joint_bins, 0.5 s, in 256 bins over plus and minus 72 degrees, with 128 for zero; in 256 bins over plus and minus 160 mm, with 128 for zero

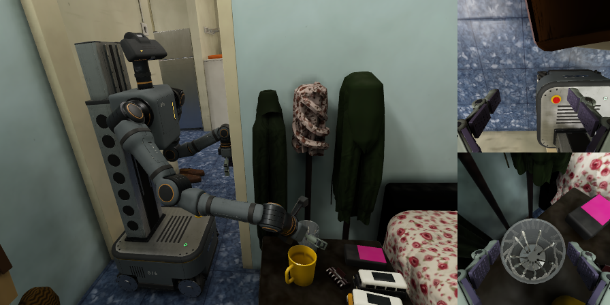R joints 34 21 52 59 -66 113, 680 -287 473, 51 50 -70, 70 -71 0, 106. L joints -16 0 131 0 -115 0, 322 217 470, 0 0 -100, 0 -100 0, 106. Torso joints 363. Camera 583 -977 1060, -19 91 -37, 98 17 -10

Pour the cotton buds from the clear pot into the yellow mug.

128 128 127 128 128 128 118 128 128 128 128 128 128 255 128
